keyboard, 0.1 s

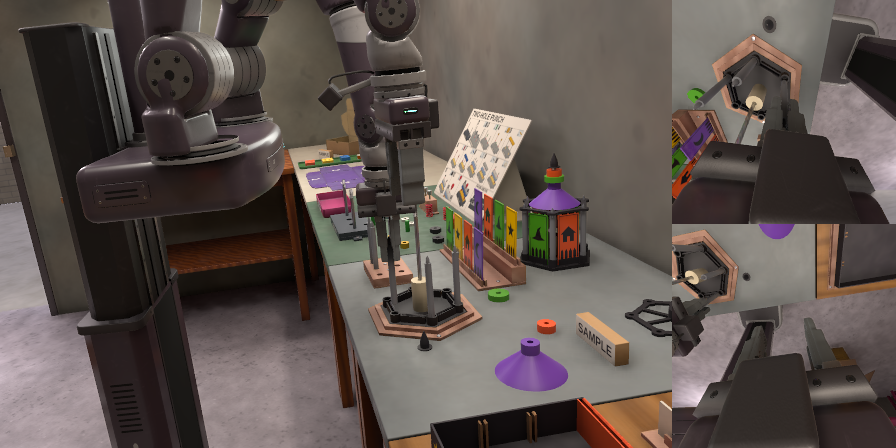R 74 179 759, 0 100 0, 15 0 -99, 52. L 58 333 959, 0 100 1, -100 0 5, 10. Base. Camera 475, -3 27 96, 99 11 0

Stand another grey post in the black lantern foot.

L> f2 x10
